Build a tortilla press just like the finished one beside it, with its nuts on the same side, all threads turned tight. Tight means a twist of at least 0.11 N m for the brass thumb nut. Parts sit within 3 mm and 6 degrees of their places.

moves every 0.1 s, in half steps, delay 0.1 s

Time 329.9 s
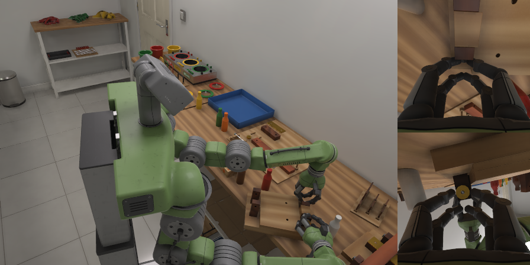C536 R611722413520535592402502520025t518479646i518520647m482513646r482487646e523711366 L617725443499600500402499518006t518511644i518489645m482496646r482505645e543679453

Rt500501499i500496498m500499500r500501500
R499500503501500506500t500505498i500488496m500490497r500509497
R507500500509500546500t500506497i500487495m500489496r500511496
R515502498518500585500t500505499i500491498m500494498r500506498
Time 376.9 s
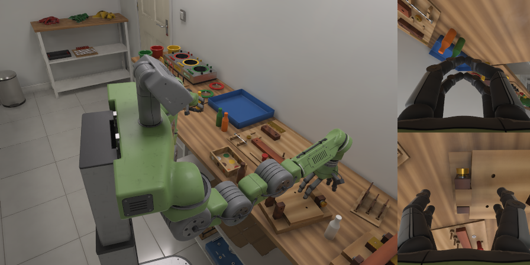C536 R631719450499600499405499468126t518427647i518573647m482573647r482427647e565666411 L507696568548571551412535533000t518508646i518495646m482494646r482506646e470713490

Rt500499500
R498496497t500505500i500498500m500497500r500503500
R498478497t500513500i500492500m500492500r500509500
R495456496i500488500m500488500r500512500
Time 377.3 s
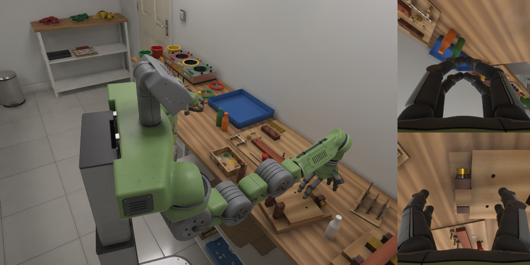C536 R631718450499600499405499468126t518429647i518572647m482572647r482428647e565664411 L507696568548571551412535533000t518508646i518495646m482494646r482506646e470713490

R495436496t500509500i500489500m500489500r500511500
R495430496t500506500i500489500m500489500r500511500
R498448497i500489500m500489500r500511500e505464501
R498474497t500505500i500489500m500489500r500511500e505490501
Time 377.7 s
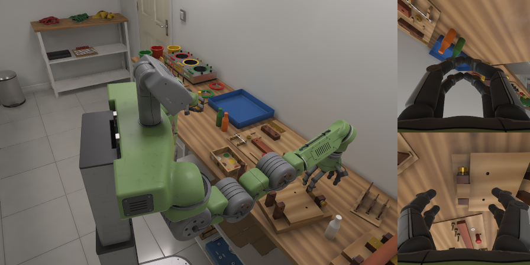C536 R631706450500600499405500468099t518442647i518558647m482557647r482443647e566655411 L507696568548571551412535533000t518508646i518495646m482494646r482506646e470713490

Rt500505500i500489500m500489500r500511500
Rt500507499i500489496m500489495r500511495
Rt500508500i500489492m500489491r500511491
R495498496t500508499i500488486m500488485r500512485
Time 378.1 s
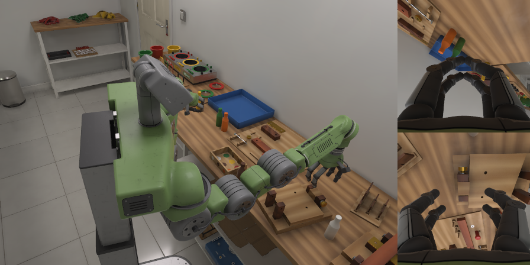C536 R631704450499600499405499468078t518449647i518543645m482543644r482458644e566655411 L507696568548571551412535533000t518508646i518495646m482494646r482506646e470713490

Rt500509496i500489487m500488488r500511488
Rt500509492i500489491m500489492r500511492
Rt500509489i500490496m500489497r500511497
Rt500512488i500490499m500493499r500511499
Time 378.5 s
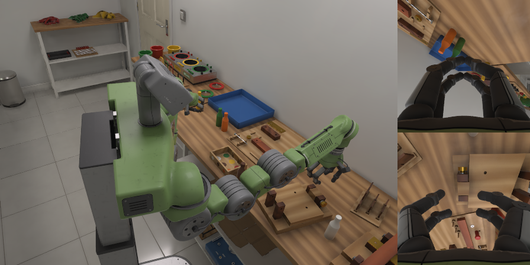C536 R631704450499600499405499468052t518461641i518529631m482528631r482472631e566655411 L507696568548571551412535533000t518508646i518495646m482494646r482506646e470713490

Rt500510492i500495500m500495500r500505500 Lr500497498
Rt500508495i500495500m500495500r500504500 Lm500503498
Rt500506499 B500503506
Rt500505500 Lr500497499 B500508517
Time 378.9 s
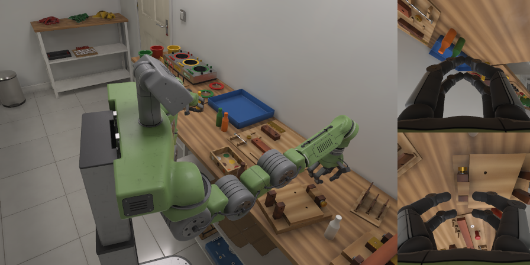C536 R631704451499600499405499467031t518474630i518520630m482520630r482480630e566655412 L506696569548571552412535533000t518508646i518495646m482493646r482506645e469713491

R496498500t500507500 B501515532
Rt500506498i500493497m500493497r500507497 B501522545
Rt500501500i500499500m500500501r500501500 B501528557
Rt500502499i500496499m500496499r500504499 B500532565
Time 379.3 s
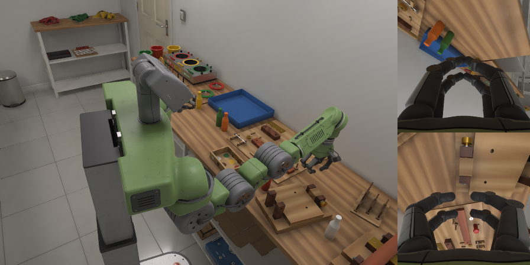C536 R624704474499600500409499458020t518481630i518517629m482516629r482483629e562655434 L488696578542571556409535524000t518508646i518495646m482493645r482507645e457713499

Rt500500501i500503502m500503502r500497502 B500535571
B499536574
Rm500503501 B499535574
Ri500501500 B500533570
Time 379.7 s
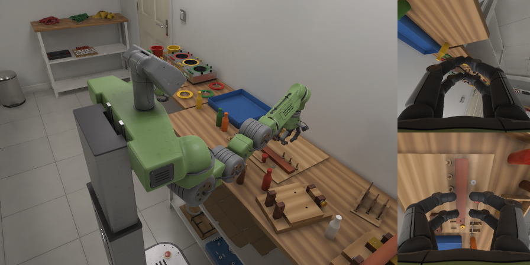C536 R602704522500600499420499440022t518481630i518518631m482518631r482482631e550655469 L446697595529571564406535504000t518508646i518495646m482493645r482507645e432713510

B500531564
B500527555
Lm500504499 B500521543
Lr500496499 B501514530
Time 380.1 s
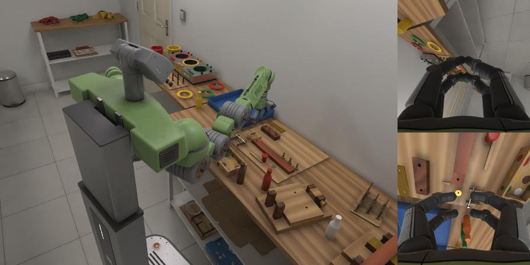C536 R575704558500600499433499426022t518481631i518519630m482519631r482481631e535655494 L409697602518571568407535487000t518508646i518495646m482493645r482507645e413713515

B501507516
B501503509
Lt500497499 B504506514
B508512528
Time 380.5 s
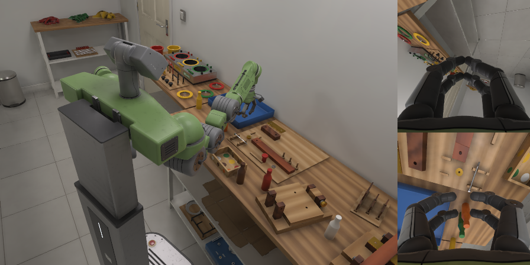C536 R568704566500600499436499423022t518481631i518519630m482519631r482481631e531655501 L399696601514571569408535482000t518508646i518495646m482493646r482506646e408713516

B512519543
B515524555
B517529564
B519531571
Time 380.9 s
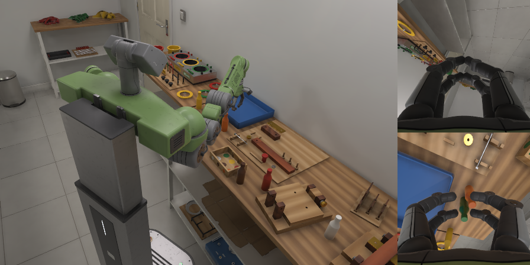C536 R542704596500600499450499414022t518481631i518519630m482519631r482481631e518655524 L371697604503571570412535468000t518508646i518495646m482493646r482506646e394713521

B519532574
B519532574
Lt500498499 B518531571
B517528565
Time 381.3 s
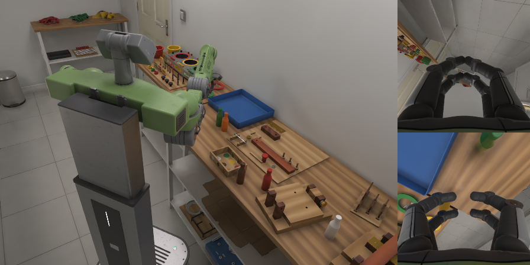C536 R506704626500600499467499406022t518481631i518519630m482519631r482481631e493655554 L336696600489571569420535451000t518508646i518495646m482493646r482506646e373713523

B514524555
B511518543
B508512530
B504506516
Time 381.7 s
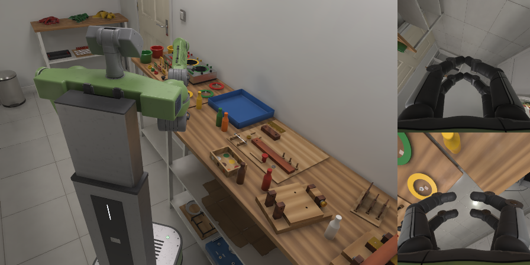C536 R473704644501600499482499402022t518481631i518519630m482519631r482481631e475655569 L309697593479571567429535440000t518508646i518495646m482493646r482506646e360713522

L507494496501500502500
Lr500497498
hold
hold
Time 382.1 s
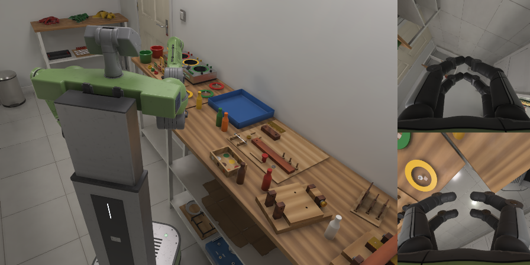C536 R471704645500600499484499401022t518481631i518519630m482519631r482481631e474655569 L308696591477571567429535439000t518508646i518495646m482493646r482506646e359713522

Lr500497499
hold
hold
hold
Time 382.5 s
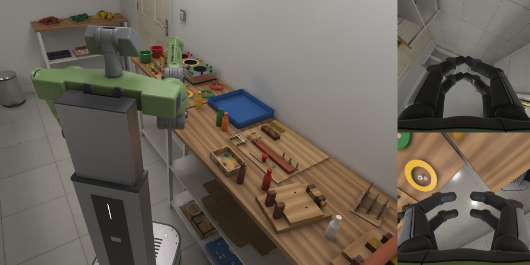C536 R470704645501600499484499401022t518481631i518519630m482519631r482481631e474655569 L307697592477571567429535439000t518508646i518495646m482494646r482507646e359713522

hold
R506498494500502500500
R526490496500514500500
R554482496500528500500
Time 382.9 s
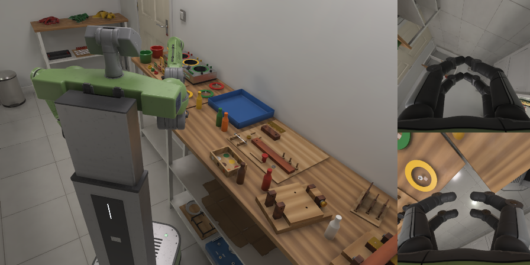C536 R471704645501600499482499402022t518481631i518519630m482519631r482481631e475654569 L307696591477571567429535439000t518508646i518495646m482494646r482507646e359713522

R590480491500546500500e547490500
R617486486502560499500e558500496
R629492482502568499500e565498492
R630494476500570500500e567504491 Le501500502
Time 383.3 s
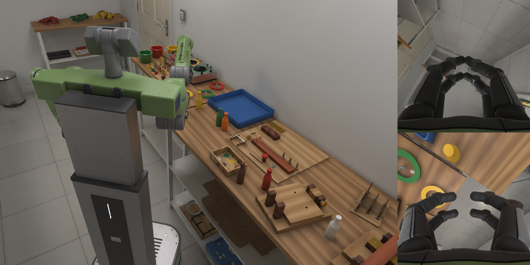C536 R492701644501600499448500415022t518481631i518519630m482519631r482481631e486653568 L308696591478571567429535439000t518508646i518495646m482494646r482507646e359713522

R629494470500570500500e567506488 Le503500501
R626498465502568499500
R624500459500568500500e563508481 Le501498502
R622500455500570500500e563504481
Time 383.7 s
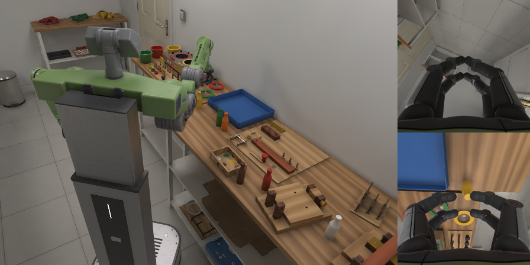C536 R519700638500600500412500452022t518481631i518519630m482519631r482481631e501654565 L308696591477571567429535439000t518508646i518495646m482494646r482507646e359713522

R621502449499570498500e560502476 Le501498502
R618504444499570498500e559510474 Le501498502
R615502439502570499500
R613502435502568499500
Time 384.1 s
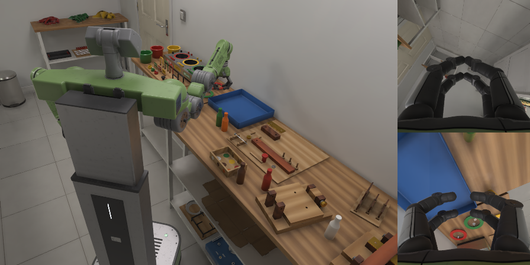C536 R545701628500600499400500502022t518481631i518519630m482519631r482481631e514656559 L308696591477571567429535439000t518508646i518495646m482494646r482507646e359713522

R609504428499568498500
R604504424499570498500
R600506422500570500500 Lr500496499
R598506418500570500500
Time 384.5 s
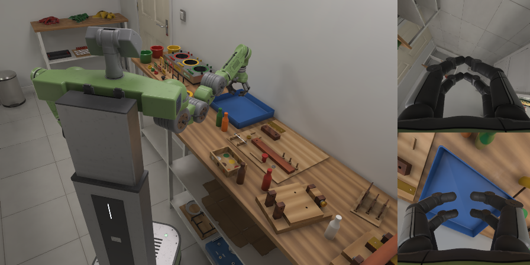C536 R568702613500600500415500552022t518481631i518519630m482519631r482481631e525654550 L308696591477571567429535439000t518508646i518495646m482494646r482507646e359713522

R595506413499568498500
R589508407501568497500 Lt500497499
R584508403502570499500 Lr500496498
R581508401500570500500
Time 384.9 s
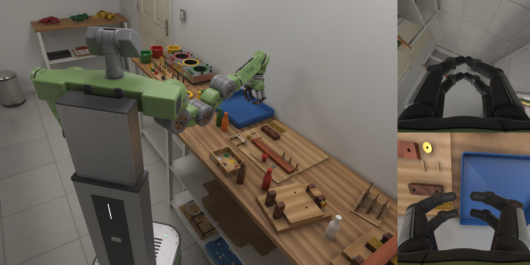C536 R589704594500600500452500587022t518481631i518519630m482519631r482481631e535653539 L308696591477571567429535439000t518508646i518495646m482494646r482506646e359713522

R577510398500568500500
R573512396499568498500
R567510393499568498500
R562510389500570500500
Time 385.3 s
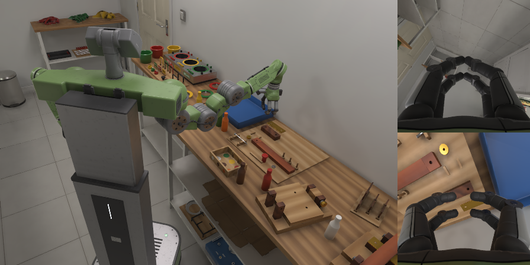C536 R607707569500600500508500600022t518481631i518519630m482519631r482481631e543655528 L308696591477571567429535439000t518508646i518495646m482494646r482506646e359713522

R557512385500570500500
R552514385499568498500 Lt500498499r500497499
R547516384499568498500
R540520380500570500500
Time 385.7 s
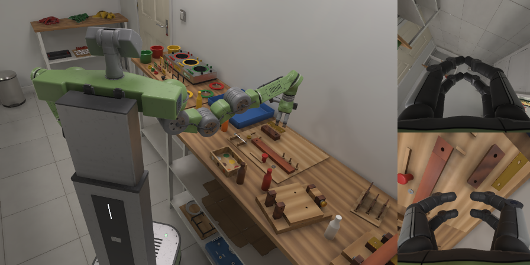C536 R618709548500600500551500586022t518481631i518519630m482519631r482481631e548658516 L308696591477571567429535439000t518508646i518495646m482494646r482506646e359713522

R535520379500570500500 Lm500503498
R531522377499570498500
R526526375499568498500
R518532378500568500500
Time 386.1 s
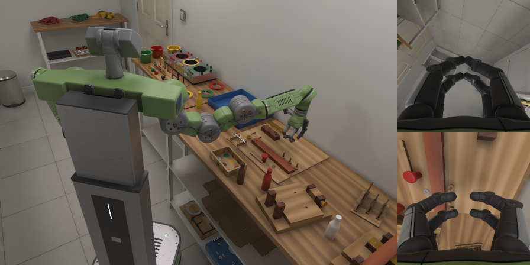C536 R626716519500600500590500544022t518481631i518519630m482519631r482481631e551661502 L308696591477571567429535439000t518508646i518495646m482493646r482506646e359713522

R512538388500562500500
R509542406499552498500
R504542437499534498500
R499534468500518500500
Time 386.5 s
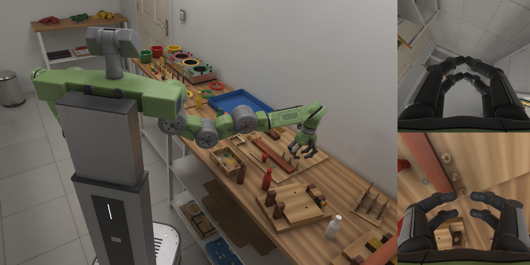C536 R629723500500600500600500509022t518481631i518519630m482519631r482481631e552667493 L308696591477571567429535439000t518508646i518495646m482493645r482506646e359713522

R497518488
R498504497
R497498499499500498500
hold
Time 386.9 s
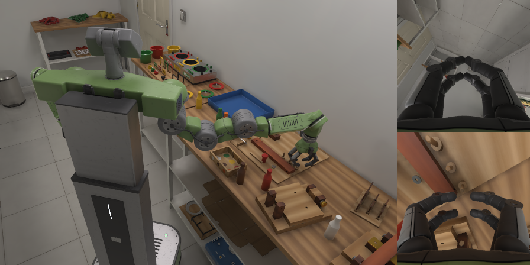C536 R629727497500600500600500504022t518481631i518519630m482519631r482481631e552668492 L308696591477571567429535439000t518508646i518495646m482493645r482506646e359713522

Lm500504499
R499498498
hold
hold
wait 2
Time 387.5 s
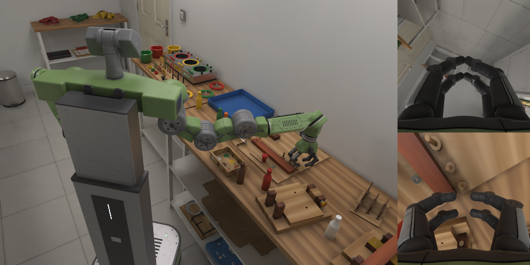C536 R629727497500600500600500504022t518481631i518519630m482519631r482481631e552668492 L308696591477571567429535439000t518508646i518495646m482494646r482507646e359713522

R496498500
R494498501
R494498501
hold
R497496499
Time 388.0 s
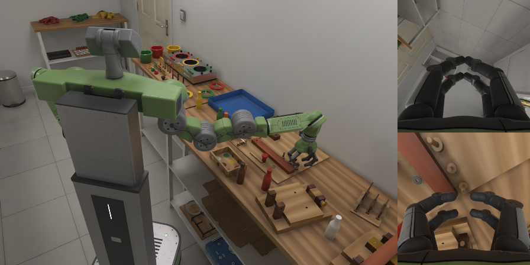C536 R628727498500600500600500504022t518481631i518519630m482519631r482481631e551668492 L308696591477571567429535439000t518508646i518495646m482494646r482507646e359713522

hold
R497502499
R497516499e501526502 Le500498500
R496530500
R496532500
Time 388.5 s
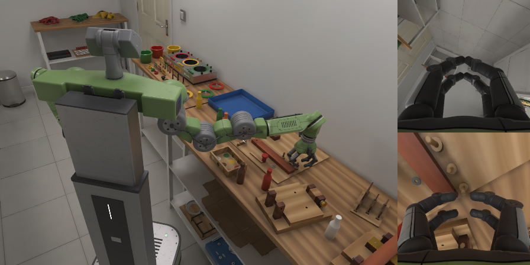C536 R628731498500600500600500504022t518481631i518519630m482519631r482481631e551673492 L308696591477571567429535439000t518508646i518495646m482494646r482507646e359713522

R497520499
R497510499
Re504518500
Re505516501
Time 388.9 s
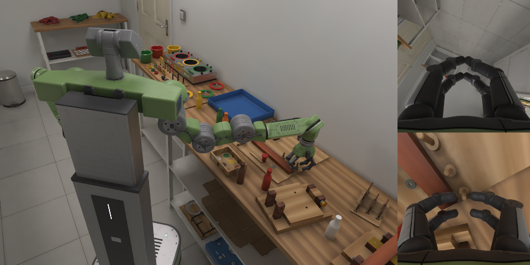C536 R628734498500600500600500504022t518481631i518519630m482519631r482481631e551675492 L308696591477571567429535439000t518508646i518495646m482494646r482507646e359713522

Rt500504500i500497500m500496500r500504500
Rt500506500i500495500m500495500r500505500
Rm500495500r500505500
Rt500504500i500495500m500495500r500505500
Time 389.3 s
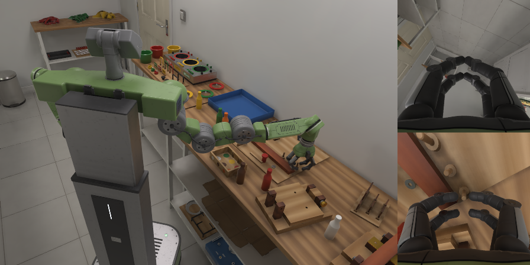C536 R628734498500600500600500504013t518486631i518515631m482515631r482485631e551676492 L308696591477571567429535439000t518508646i518495646m482494646r482507646e359713522

Rt500503500i500495500m500495500r500505500
Rt500503500i500495500m500495500r500505500
Rt500503500i500495500m500495500r500505500
Rt500504500i500495500m500495500r500505500
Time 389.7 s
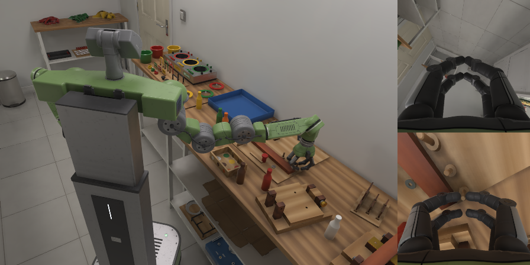C536 R628734498500600500600500504005t518489631i518510631m482509631r482491631e551676492 L308696591477571567429535439000t518508646i518495646m482494646r482507646e359713522

Rt500499500i500501500m500495500r500505500
Rt500501498i500497498m500498498r500502498
Rt500503497i500493496m500495496r500504496
Ri500493496r500505496
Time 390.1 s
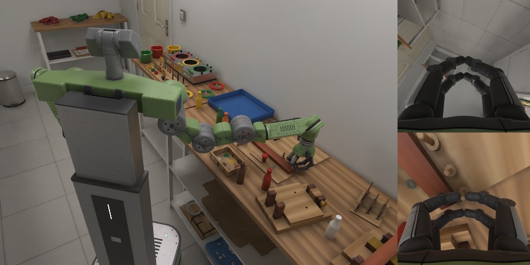C536 R628734498500600500600500504004t518489630i518509630m482506630r482494630e551676492 L308696591477571567429535439000t518508646i518495646m482494646r482507646e359713522

Rt500505498i500493497m500495497
hold
hold
Rt500504498i500493496
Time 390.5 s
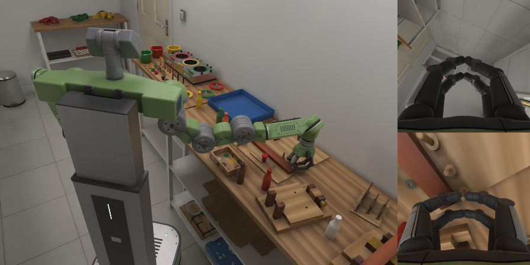C536 R628734498500600500600500504003t518490630i518509631m482506630r482494629e551676492 L308696591477571567429535439000t518508646i518495646m482494646r482507646e359713522

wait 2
R499488498
R497478499
R496472498
R496476498
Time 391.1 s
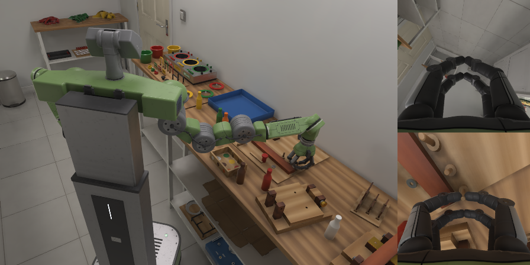C536 R628731498500600500600500504003t518490630i518509631m482506630r482494629e551674492 L308696591477571567429535439000t518508646i518495646m482494646r482507646e359713522

R499484498
Re508518502
Re507522500
Re505516501
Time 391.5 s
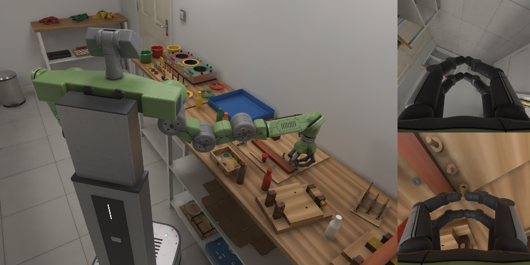C536 R628729498500600500600500504003t518490630i518509631m482506630r482494629e552674492 L308696591477571567429535439000t518508646i518495646m482494646r482507646e359713522

Re504510502
Re504510502 Lt500497499
R496494498
R494478490e501496497
R491460477500502500500e498494489
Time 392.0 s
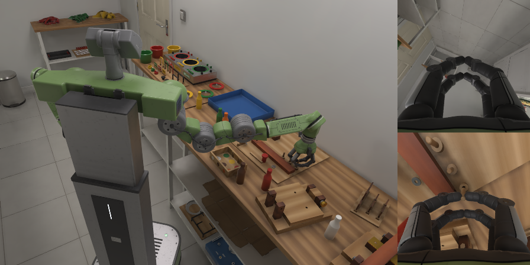C536 R628728498500600500600500504003t518490630i518509631m482506630r482494629e551674492 L308696591477571567429535439000t518508646i518495646m482494646r482507646e359713522

R480448447500508500500e492498475
R466448416500514500500e481498460
R458456395500516500500e475502450
R455470385501516502500e473504446 Lt500498499
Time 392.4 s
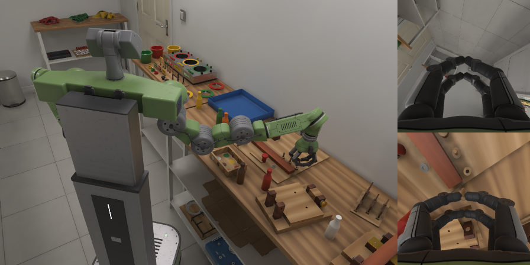C536 R623718485501600500600499497003t518490630i518509631m482506630r482494629e547674484 L308696591477571567429535439000t518508646i518495646m482494646r482507646e359713522

R455486382499518503500e473506446
R456496384499518503500e472506449
R460508398498516501500e475512454
R467516417500512500500e478518464
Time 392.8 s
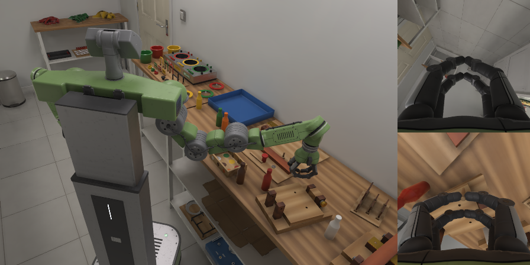C536 R614716461500600500599500484003t518490630i518509631m482506630r482494629e541676473 L308696591477571567429535439000t518508646i518495646m482494646r482507646e359713522

R477522446500508500500
R488522472498504501500
R494516490498502501500
hold
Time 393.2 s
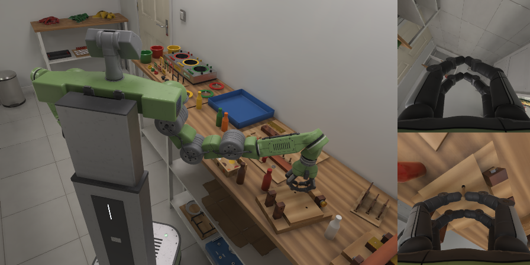C536 R610721450500600500598500479003t518490630i518509631m482506630r482494629e539680470 L308696591477571567429535439000t518508646i518495646m482494646r482507646e359713522

hold
hold
hold
R500502500
R501506502
